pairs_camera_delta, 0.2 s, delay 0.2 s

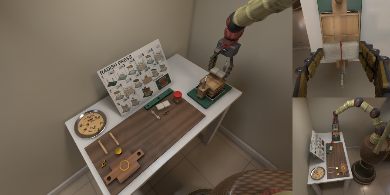R 404 -149 891, 7 62 78, -61 -59 53, 81. Camera 801, -8 -62 -78

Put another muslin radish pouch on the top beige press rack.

position x=+0 y=+2 z=+2 rotation rx=+0.3 ry=+0.1 rz=-0.1 grip=-1
